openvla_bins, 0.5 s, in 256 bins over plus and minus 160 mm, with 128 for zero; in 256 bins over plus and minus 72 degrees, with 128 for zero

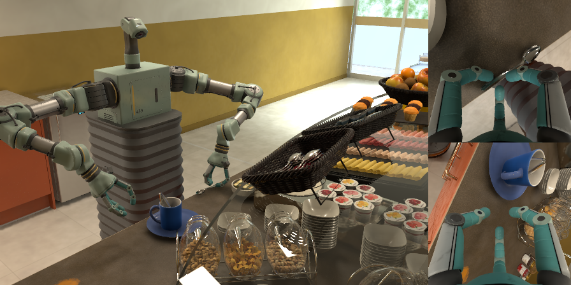R -300 220 1431, 62 73 30, 64 -24 -73, 40, tips 0 -28 146, 24 14 147, -25 14 147. L -8 186 1828, -25 96 8, -61 -9 -79, 25, tips 0 20 132, 18 -10 133, -18 -10 133. Camera 827, -1 -94 -35

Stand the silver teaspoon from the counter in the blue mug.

127 129 126 129 130 129 72 128 128 128 128 128 128 128 128 128 128 128 128 128 128 128 46 128 128 128 128 128 128 128 128 128
